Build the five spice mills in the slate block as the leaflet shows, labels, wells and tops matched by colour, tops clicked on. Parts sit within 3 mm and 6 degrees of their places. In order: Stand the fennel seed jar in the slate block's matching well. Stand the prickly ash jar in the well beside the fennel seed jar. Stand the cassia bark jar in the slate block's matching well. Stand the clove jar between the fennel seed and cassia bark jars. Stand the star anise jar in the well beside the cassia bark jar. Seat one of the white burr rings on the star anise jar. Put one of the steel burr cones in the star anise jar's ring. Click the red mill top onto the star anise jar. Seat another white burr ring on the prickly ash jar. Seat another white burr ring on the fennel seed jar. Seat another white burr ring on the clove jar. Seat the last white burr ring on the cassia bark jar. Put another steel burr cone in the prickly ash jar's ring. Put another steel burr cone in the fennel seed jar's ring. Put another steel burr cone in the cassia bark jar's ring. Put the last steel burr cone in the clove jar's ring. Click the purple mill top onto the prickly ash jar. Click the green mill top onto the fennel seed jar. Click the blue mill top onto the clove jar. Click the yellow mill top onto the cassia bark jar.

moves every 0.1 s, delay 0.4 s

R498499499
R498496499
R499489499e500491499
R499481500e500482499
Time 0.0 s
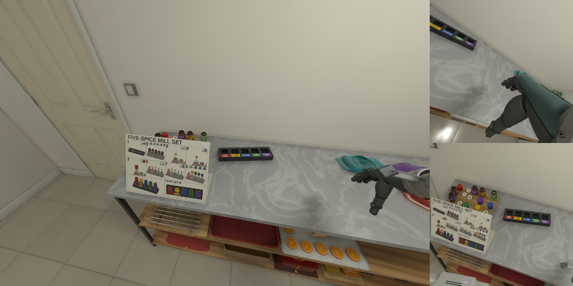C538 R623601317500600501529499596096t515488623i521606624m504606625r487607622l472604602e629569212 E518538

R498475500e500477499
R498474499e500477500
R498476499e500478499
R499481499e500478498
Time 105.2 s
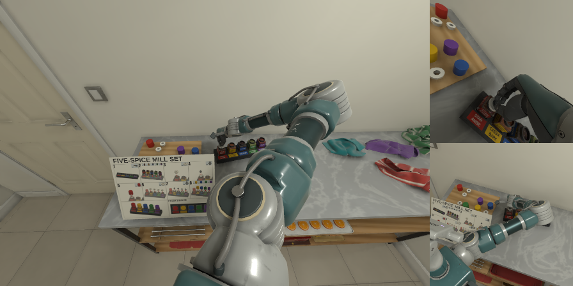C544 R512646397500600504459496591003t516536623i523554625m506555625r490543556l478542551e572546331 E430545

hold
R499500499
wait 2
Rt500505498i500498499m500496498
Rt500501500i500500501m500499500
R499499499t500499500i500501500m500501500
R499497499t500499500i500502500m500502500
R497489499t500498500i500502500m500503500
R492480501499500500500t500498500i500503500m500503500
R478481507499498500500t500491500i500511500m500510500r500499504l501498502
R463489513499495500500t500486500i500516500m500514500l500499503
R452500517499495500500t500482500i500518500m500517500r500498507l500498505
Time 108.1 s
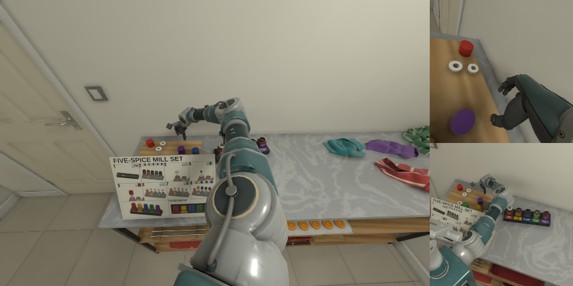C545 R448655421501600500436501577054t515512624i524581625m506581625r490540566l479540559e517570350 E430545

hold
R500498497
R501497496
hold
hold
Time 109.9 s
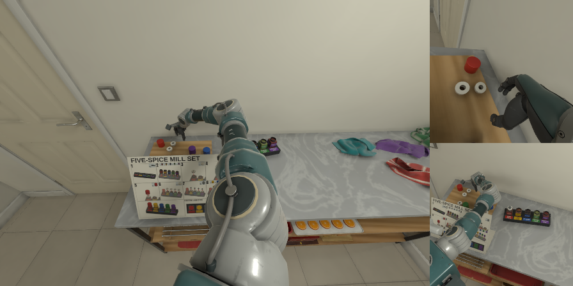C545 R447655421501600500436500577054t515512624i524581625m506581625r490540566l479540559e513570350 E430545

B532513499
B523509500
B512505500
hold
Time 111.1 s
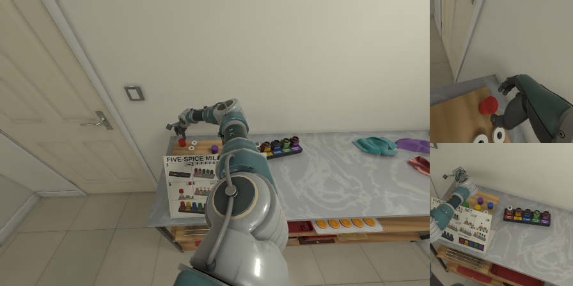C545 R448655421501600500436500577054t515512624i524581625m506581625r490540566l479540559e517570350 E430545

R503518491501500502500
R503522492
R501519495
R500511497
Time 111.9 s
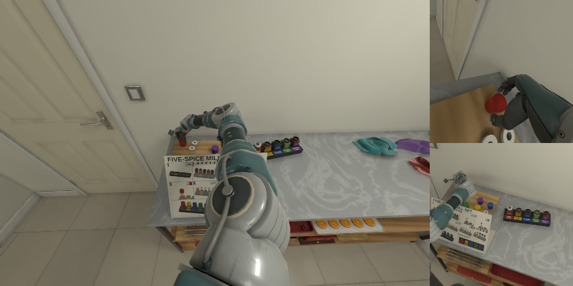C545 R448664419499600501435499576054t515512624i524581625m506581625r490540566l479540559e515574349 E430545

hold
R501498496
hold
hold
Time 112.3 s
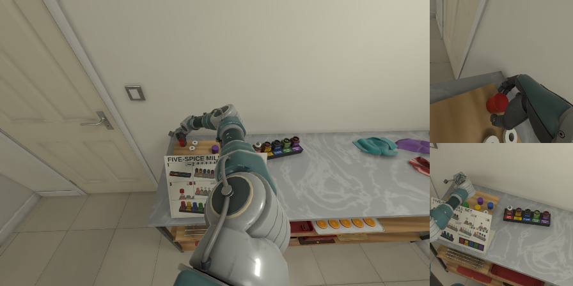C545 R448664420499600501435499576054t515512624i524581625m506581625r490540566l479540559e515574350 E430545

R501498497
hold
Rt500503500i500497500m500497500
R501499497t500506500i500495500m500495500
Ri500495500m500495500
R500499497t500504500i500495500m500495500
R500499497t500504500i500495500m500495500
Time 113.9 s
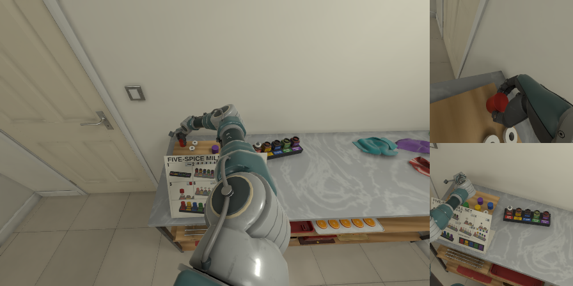C545 R449664419499600501435499576036t515521624i524572625m506572625r490540564l479540557e515574349 E430545

R500487497t504545480r500500497l500500498
R501480497
R501474497r500501498l500501498
R501470498
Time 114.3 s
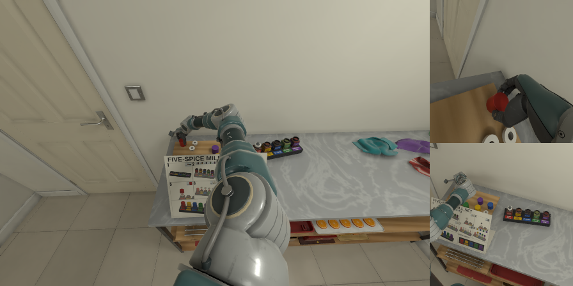C545 R449663419499600501435499576036t516521624i523572625m504571625r490540561l479541555e516573350 E430545

R501474498
R500481497r499501499l500501499
R500489497
hold
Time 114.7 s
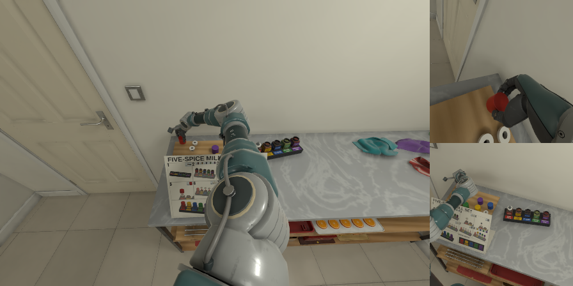C545 R449653420499600501435499576035t516521624i523572625m504571625r491541557l479541552e520568351 E430545

Rt503545480r500502499
hold
hold
hold
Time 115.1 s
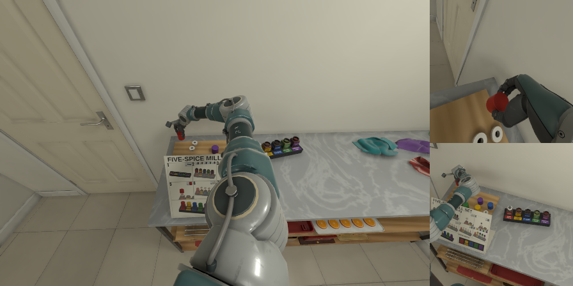C545 R448648419499600501435499576035t516521624i523572625m504571625r490541557l478542551e522566351 E430545

B497499500
B487495500
B474490500
B461485500
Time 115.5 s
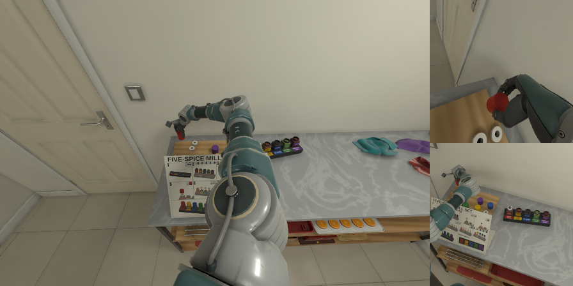C545 R449648419499600501435499576035t514521624i523572625m504571625r490543556l478542551e522566351 E430545

B451482500
B444479500
B442478501
B444479501
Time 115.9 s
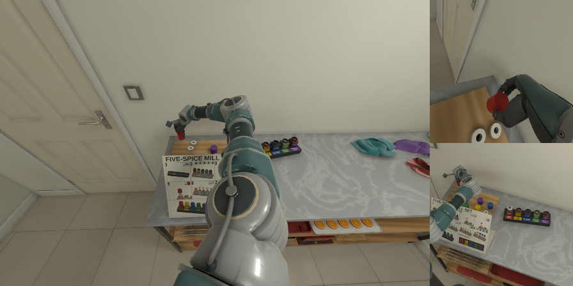C545 R450648420500600501435499576035t514521624i523572625m504571625r490543556l478542551e528566351 E430545

B449481500
B457484500
B468488500
B481493500
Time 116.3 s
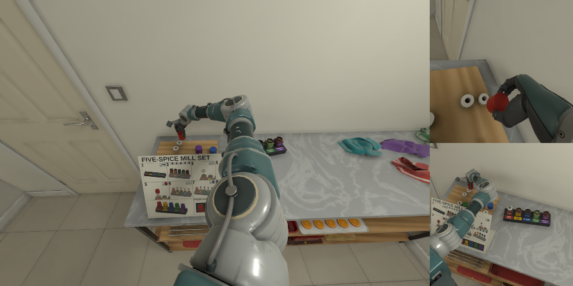C545 R449648419499600501435499576035t514521624i523572625m504571625r490543556l478542551e525566351 E430545

hold
hold
hold
hold
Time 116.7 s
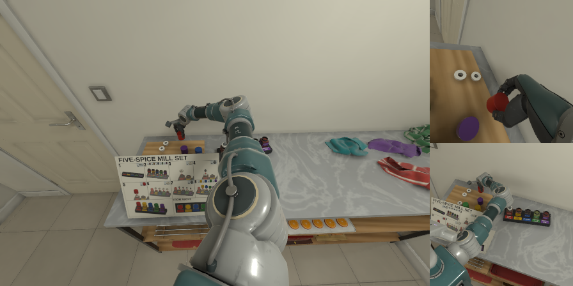C545 R448648419499600501435499576035t514521624i523572625m504571625r490543556l478542551e521566351 E430545

hold
hold
hold
hold
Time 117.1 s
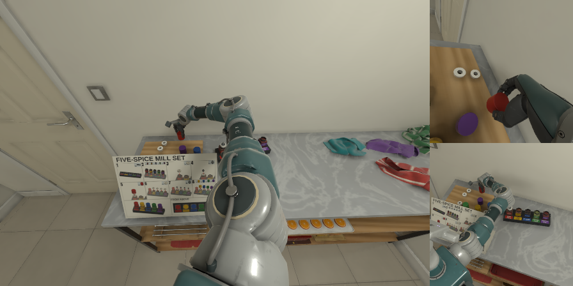C545 R449649419499600501435499576035t514521624i523572625m504571625r490543556l478542551e523566351 E430545

hold
R510495495500501500500
R521492491499503499500
R532489488498504499500
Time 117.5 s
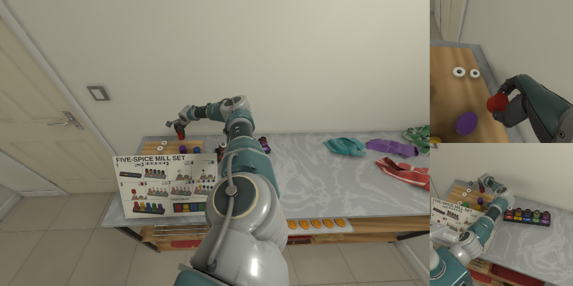C545 R449648419499600501435499576035t514521624i523572625m504571625r490543556l478542551e522566351 E430545

R538487485497504499500
R543485484497505499500
R544484483497505498500
R545484483496506498500
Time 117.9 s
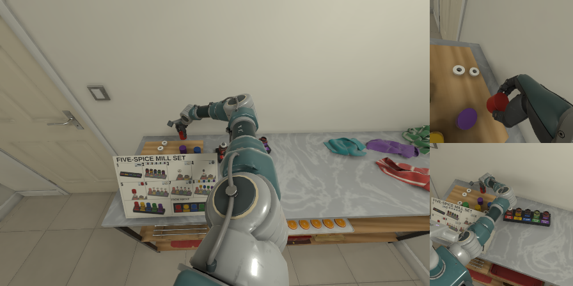C545 R454647418500600500437500578035t514521624i523572625m504571625r490543556l478542551e530563350 E430545

R546485483496506498500
R546486483496506498500
R547486483496507498500e531484483
R547487483496506498500
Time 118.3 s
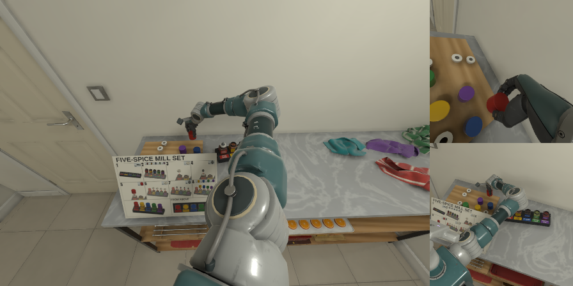C545 R472641412502600496443505582035t514521624i523572625m504571625r490543556l478542551e546554346 E430545

R546489483496505499500
R543494484496505499500
R537498486497505498500
R526504490498503499500
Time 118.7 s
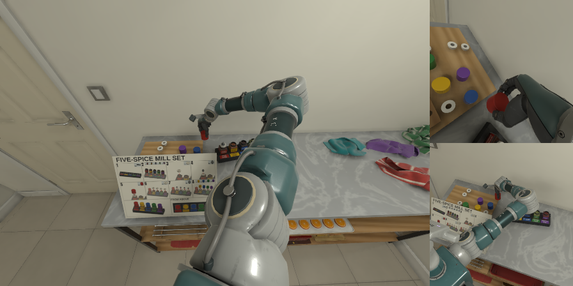C545 R492635406503599490452510587035t514521624i523572625m504571625r490543556l478542551e560546339 E430545

R515508494
R507507496
R501502498500500499500
hold
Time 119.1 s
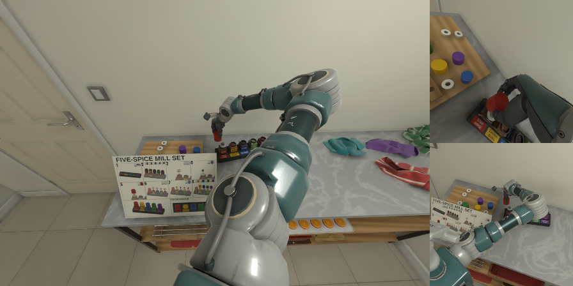C544 R510633400504599485458515590035t514521624i523572625m504571625r490543556l478542551e568540333 E430545

hold
hold
hold
R499500499
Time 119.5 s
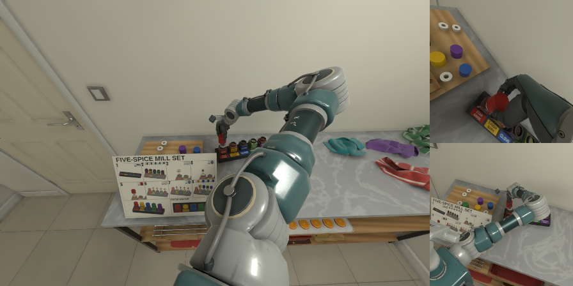C545 R513635399505599485459516590035t514521624i523572625m504571625r490543556l478542551e568540332 E430545

R499501500
hold
Rt503545480i498474492m501478492
hold
R499499498
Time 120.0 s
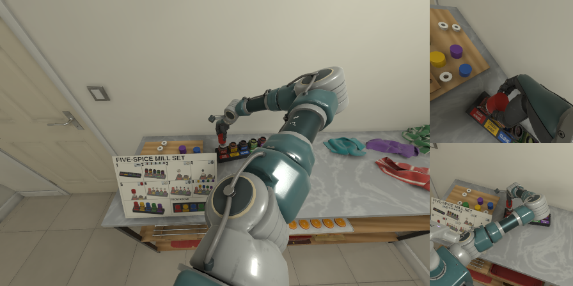C545 R512635399505599485459516590035t514521624i523572625m504571625r490543556l478542551e568540333 E430545

R500499499
R502499502t509544480m499476490
R503500504
R501505502t511545480
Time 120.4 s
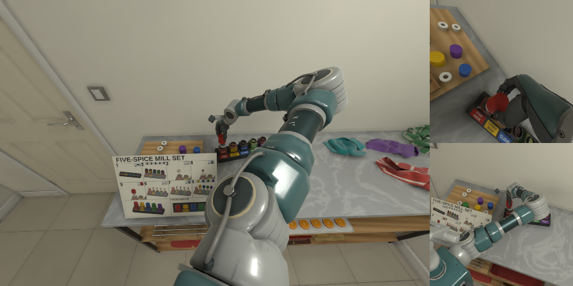C545 R512636400505599485459516590035t510522624i525571625m506573626r490543556l478542551e568540333 E430545

R500508499
R499509498t511545480
R499508499
R499507499
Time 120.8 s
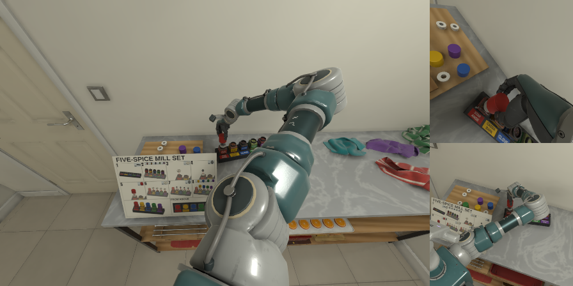C545 R513636401505599485459516590035t510521624i525571625m506572626r490543556l478542551e567540333 E430545

R500505498
R500504498
R500503498t509546480m499478491
R500501497
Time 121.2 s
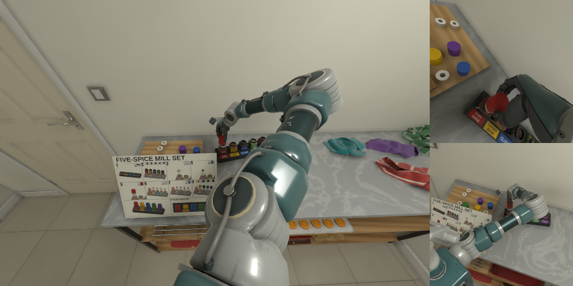C545 R513640401505599485459516590035t513521624i525571625m506572625r490543556l478542551e566542334 E430545

R501500495
R501500495
R501501496500500501500
R500502497
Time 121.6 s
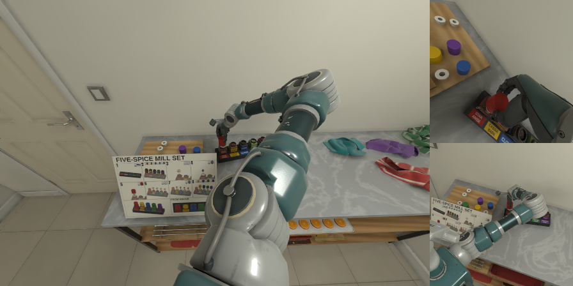C545 R513642401505599485459516590035t515521624i525572625m506571625r490543556l478542551e566542335 E430545

R499502498501500501500
R497502500502500501500
R497502502
R498502501
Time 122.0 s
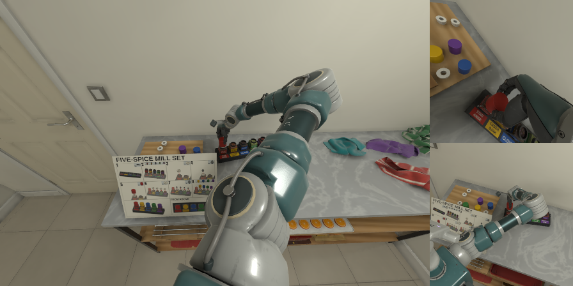C545 R514642400504599485459515590035t516521624i525572626m506571625r490543556l478542551e566541334 E430545

R499502499
R500502496
R501501495
R501501495501501500500
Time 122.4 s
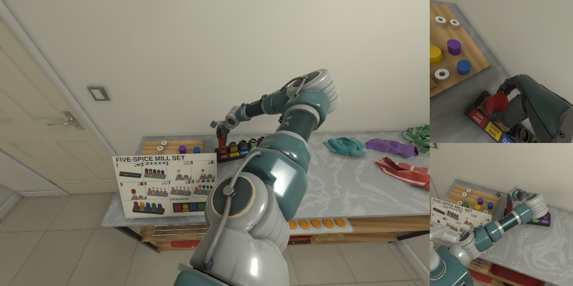C545 R513643401503599486458514590035t516521624i525572626m506571625r490543556l478542551e565542335 E430545

R501501496503501501500e503502498
R501502496506500502500i496474491e505504497
R500502496508500503500
R500502496508500503500
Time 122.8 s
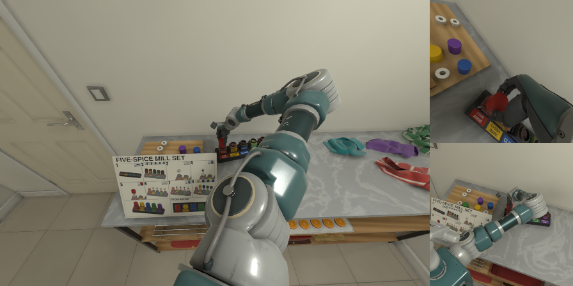C545 R514644400503599487459513590035t516521624i525572626m506571625r490543556l478542551e565542335 E430545

R499502497505500503500
hold
R499501498501500500500
R499500498
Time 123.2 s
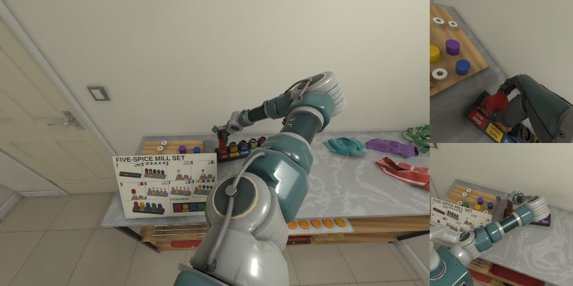C544 R514645399499600497459502591035t517521624i524572625m506570625r490543556l478542551e569544332 E430545

Rt504546479m500480492
hold
R499501499
R499504499
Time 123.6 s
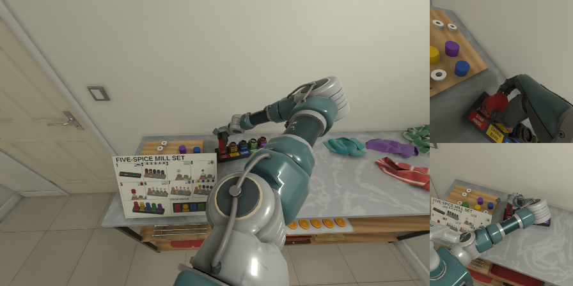C545 R514646399498600498459501591035t517520624i524572625m506570625r490543556l478542551e571545331 E430545

R499507499
R499508498
R499510498
R499511499
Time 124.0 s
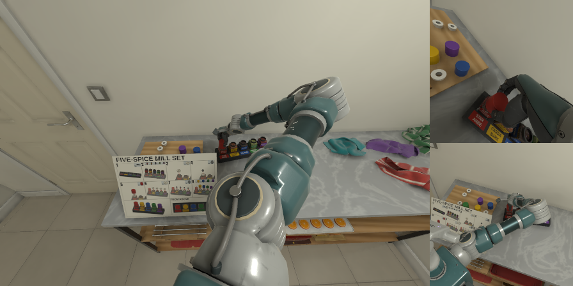C544 R514647399498600499459500591035t516520624i524571625m506570625r490543556l478542551e570545332 E430545

R499511499t504546480i497476492m499478491
hold
R499508499
R499503499
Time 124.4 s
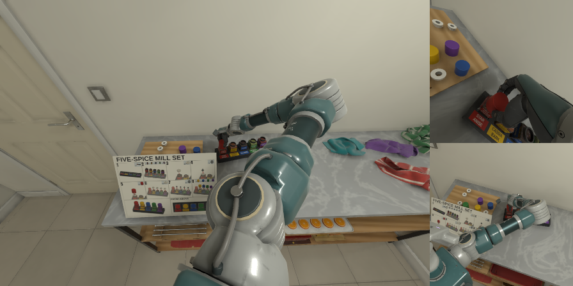C544 R514648400497600499459500591035t516520624i524571625m506570625r490543556l478542551e570547334 E430545

R499498499
R499492499
R499488498
R499487497
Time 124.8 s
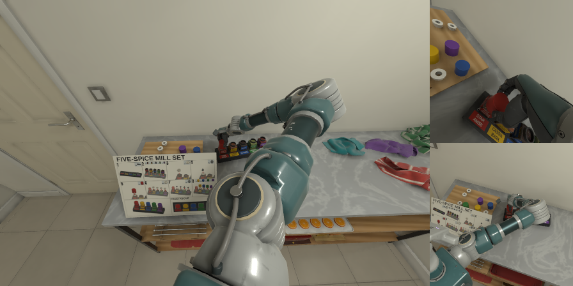C544 R514647400498600499459500591035t516520624i524571625m505570625r490543556l478542551e569546334 E430545

R499489497
hold
hold
hold
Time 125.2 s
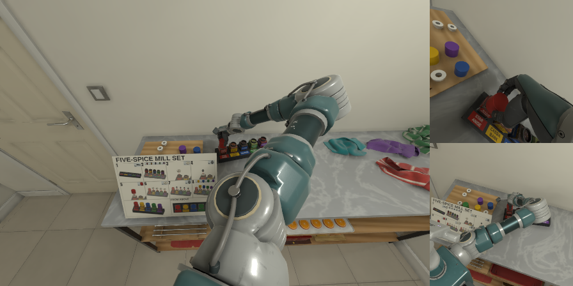C545 R514644399498600498459501591035t516520624i524571625m505570625r490543556l478542551e571543331 E430545

R499506498
R499511498
R499510499
R500505499
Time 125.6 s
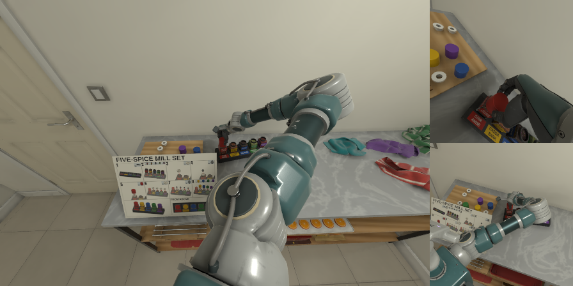C545 R514642399498600498459501591035t516520624i524571625m505570625r490543556l478542551e571543331 E430545

hold
R499500498
hold
hold
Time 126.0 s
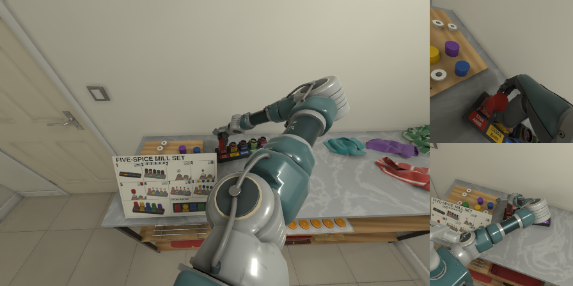C545 R514646399498600498459501591035t516520624i524571625m505570625r490543556l478542551e570545332 E430545

Rt503536488i498482495m500483493
R499498498t501513498i499494499m500494498
Rt500499500i500501500m500501500
R500496498
R499487498t500499500i500502500m500502500
R496478500t500499500i500502500m500502500
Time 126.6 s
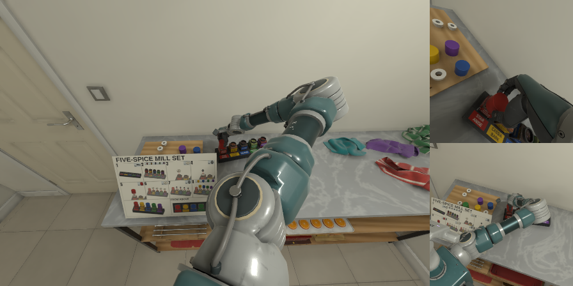C545 R514647399498600498459501591036t516520624i524571625m505570625r490543556l478542551e570545332 E430545

R483476506500497500500t500495500i500505500m500505500r500499501l500499501
R469481513500495500500t500493500i500509500m500509500r500499502l500500503
R457494519500494499500t500495500i500506500m501507500r500498506l500499504
R451505522501493499500t500499500r500499504l501498506
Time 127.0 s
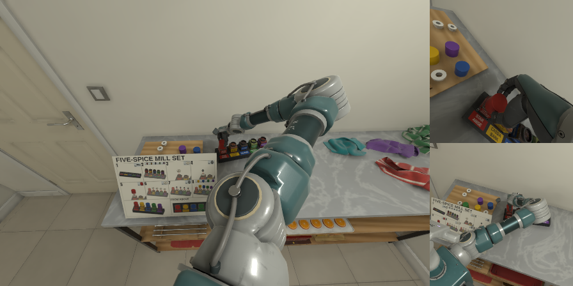C545 R514643399498600498459500591042t515517624i524574626m505573625r490543556l478542551e571542331 E430545

R450513523501492500500r500497504
R452516522501492500500r500498503l500500502
R453519521501492500500r500499503l500500502
R454520520501493500500
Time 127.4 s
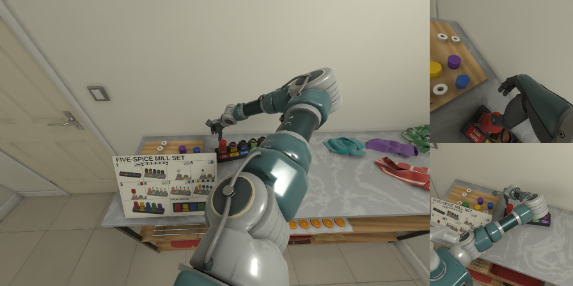C544 R497638407499600499451500587055t515511624i524582626m506581625r490541561l478541556e561544339 E430545

R456519519502493500500
R461518516502493500500r500501501l500499501
R473517511501495500500r500501501
R485514506r500501501
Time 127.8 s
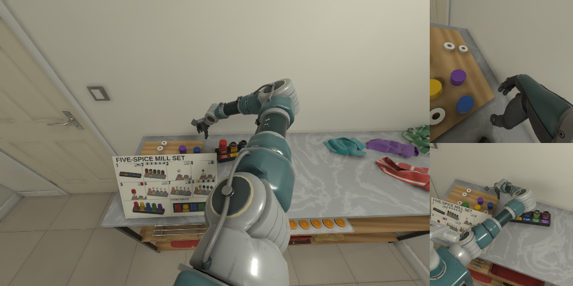C545 R477646417499600499441500581055t515512624i524582626m506581625r490539564l478540559e543556347 E430545

R494507502
hold
hold
hold
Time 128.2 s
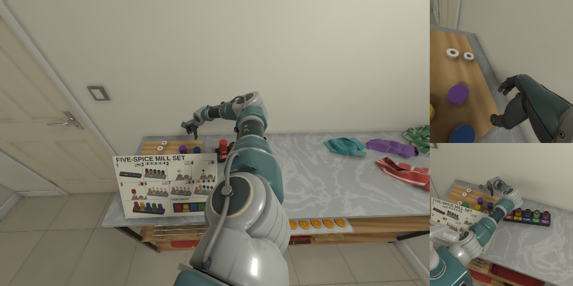C545 R465654422499600499435500576055t515512624i524582626m506581625r490540566l478539560e530565350 E430545

hold
hold
R501498497
hold
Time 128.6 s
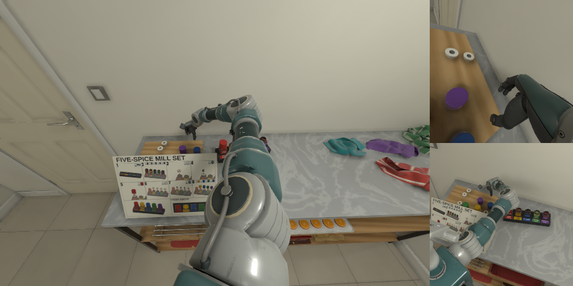C545 R464654423499600500436499577055t515512624i524582626m506581625r490540566l478539560e528566350 E430545

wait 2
B501500500
B506502500
R500498497 B516506500
B528511500
B538515500
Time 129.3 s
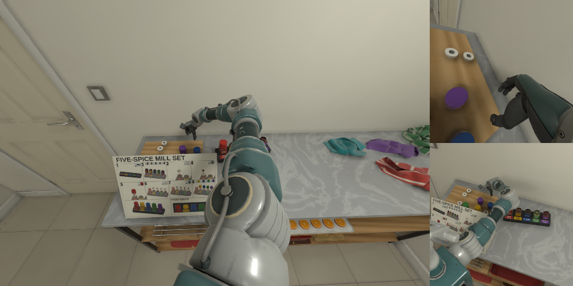C545 R464654423499600500436499577055t515512624i524582626m506581625r490540566l478539560e529566350 E430545

B544518501
B548519501
B549519501
B547518500
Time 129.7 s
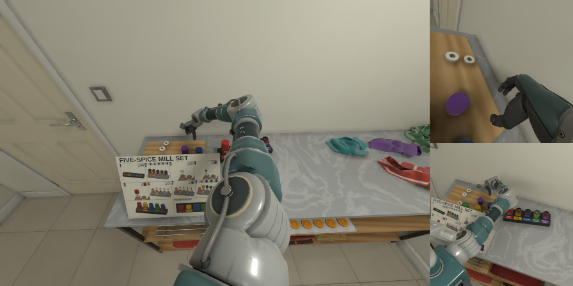C545 R463654423499600500436499577055t515512624i524582626m506581625r490540566l478539560e524566350 E430545

B541516500
B534513500
B524509500
B513505500
